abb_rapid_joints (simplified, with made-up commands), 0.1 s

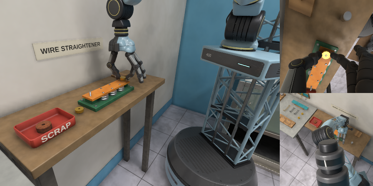R joints -31 43 -51 115 47 47 164, 634 -79 71, -3 2 -100, -85 53 3, 25, tips 0 -26 176, 30 95 176, 0 22 177, -30 94 176. Torso joints 483. Camera 785 585 307, -31 -85 -43, -95 32 4
MoveAbsJ [-30.9,43.0,-50.7,115.0,46.8,47.4,164.4], v10, fine, tool0;
g_MoveTo 25.3;
Set_thumb [0.0,-26.2,175.8];
Set_index [30.3,94.6,176.0];
Set_middle [0.0,22.4,177.3];
Set_ring [-30.3,94.4,176.2];
Set_torso [483.2];

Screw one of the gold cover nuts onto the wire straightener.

MoveAbsJ [-29.7,41.7,-48.6,114.8,44.0,46.2,155.4], v100, fine, tool0;
g_MoveTo 26.3;
Set_thumb [0.0,-27.2,175.8];
Set_index [30.3,94.2,176.2];
Set_middle [0.0,23.0,177.4];
Set_ring [-30.3,94.1,176.3];
